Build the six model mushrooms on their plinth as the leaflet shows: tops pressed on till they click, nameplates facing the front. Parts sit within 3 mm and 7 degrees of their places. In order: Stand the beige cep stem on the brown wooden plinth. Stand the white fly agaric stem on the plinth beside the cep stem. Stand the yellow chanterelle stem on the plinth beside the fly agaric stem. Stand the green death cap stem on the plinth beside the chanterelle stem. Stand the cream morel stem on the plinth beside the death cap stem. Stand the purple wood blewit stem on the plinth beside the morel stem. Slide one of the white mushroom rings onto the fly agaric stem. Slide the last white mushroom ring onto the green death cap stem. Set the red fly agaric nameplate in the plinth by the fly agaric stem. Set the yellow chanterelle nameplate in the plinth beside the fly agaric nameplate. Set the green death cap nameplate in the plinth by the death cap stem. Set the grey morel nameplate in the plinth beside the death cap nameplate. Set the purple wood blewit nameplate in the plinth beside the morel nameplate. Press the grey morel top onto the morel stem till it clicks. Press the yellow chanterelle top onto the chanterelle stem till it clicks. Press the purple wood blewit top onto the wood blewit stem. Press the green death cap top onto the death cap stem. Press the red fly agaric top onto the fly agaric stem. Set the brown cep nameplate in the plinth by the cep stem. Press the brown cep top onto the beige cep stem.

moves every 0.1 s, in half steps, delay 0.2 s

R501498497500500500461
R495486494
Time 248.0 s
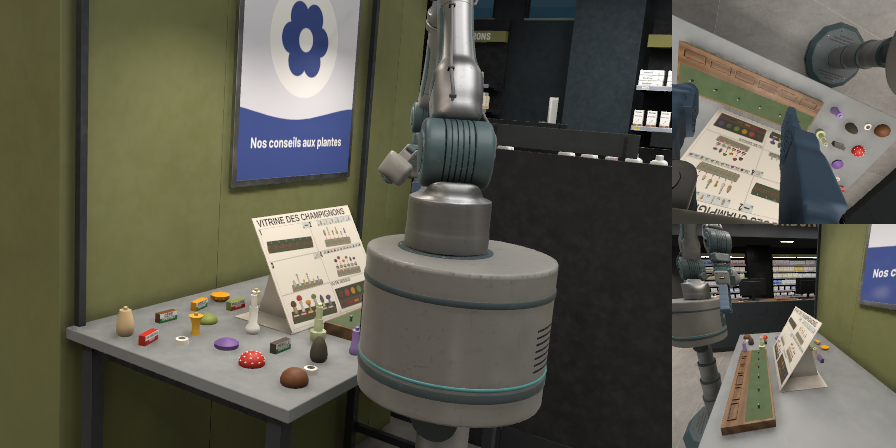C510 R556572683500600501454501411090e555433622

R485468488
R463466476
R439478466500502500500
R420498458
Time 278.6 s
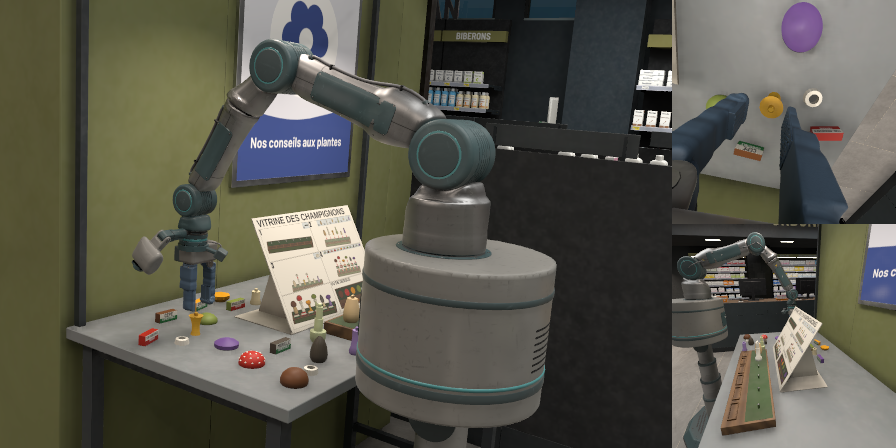C510 R423626650499600501444500417044e473485618

R503550501
R500546500
R501534497
R502522496
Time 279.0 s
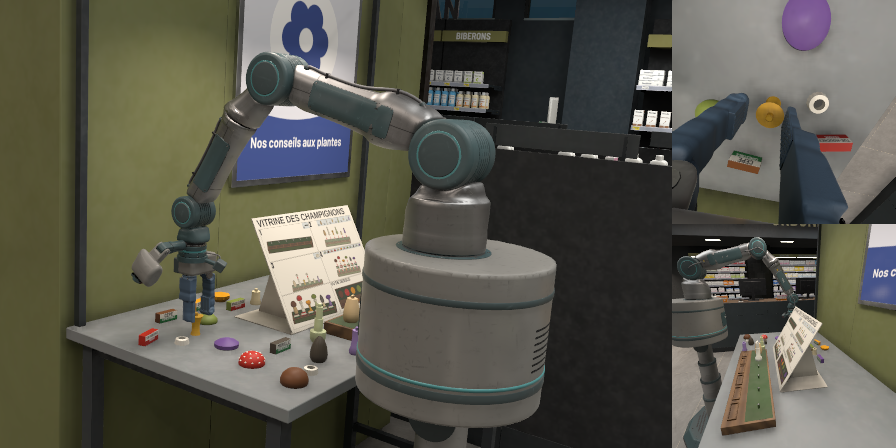C510 R423635650500600500444500417044e472491619

R502510499
hold
hold
hold
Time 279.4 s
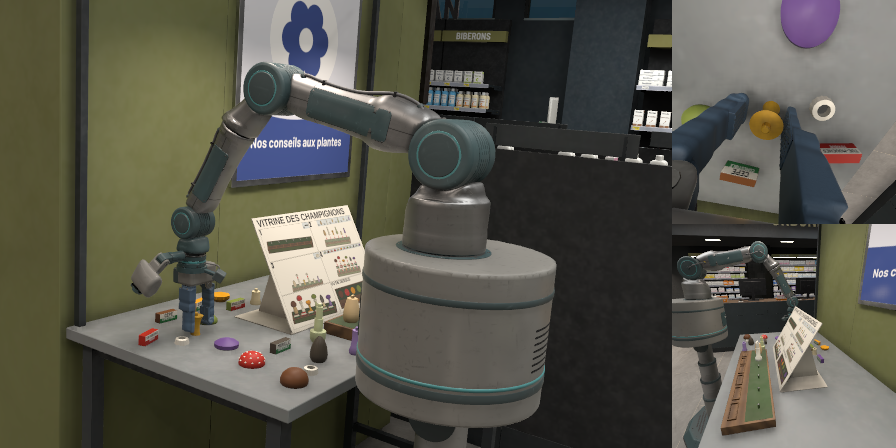C510 R423639650500600500444500417044e471496620

R502498499500500500472
hold
hold
hold
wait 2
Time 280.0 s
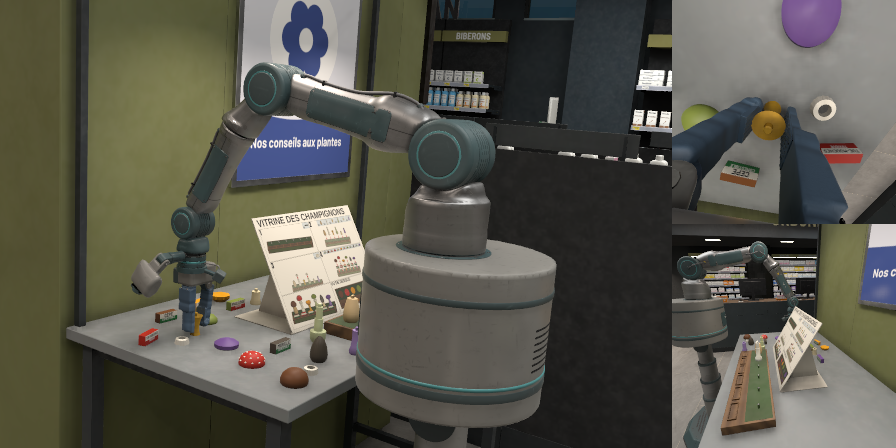C510 R423639650500600500444500417027e471496620

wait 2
R503474498
R506446498
R516420502
R530408502
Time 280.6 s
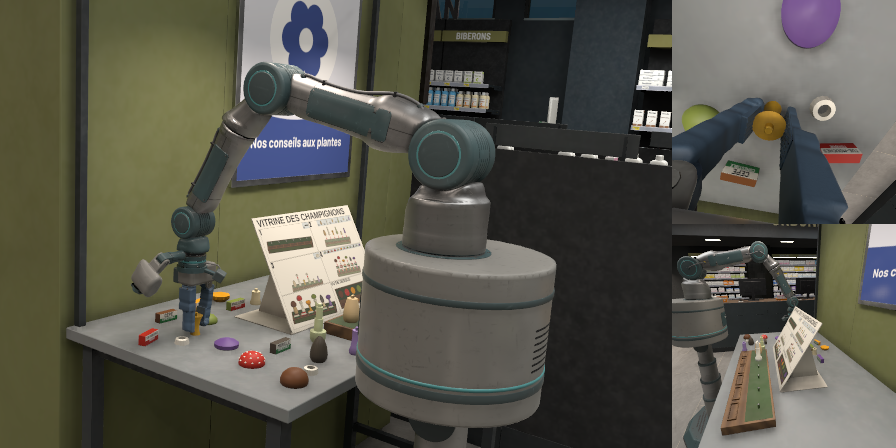C510 R423639650500600500444500417026e471495620

R547406505
R563414508
R578428513
R588438516
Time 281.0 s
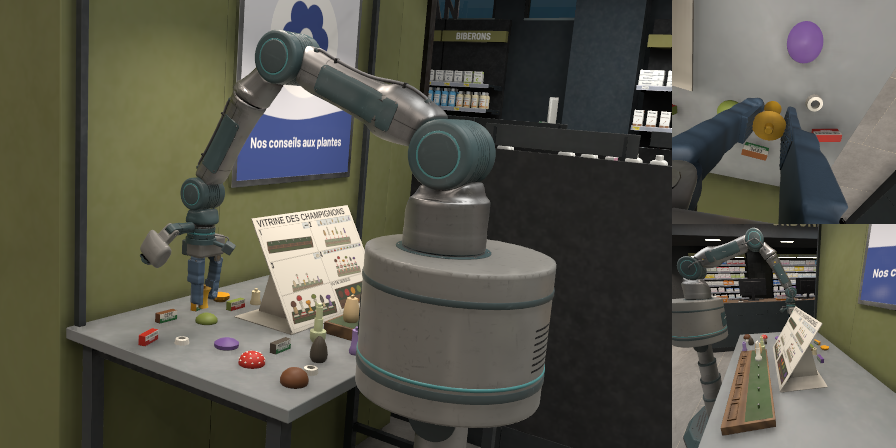C510 R429620651499600501444500417026e477478619

R594452519499502498500
R598462524
R601472528500500500500
R602478529
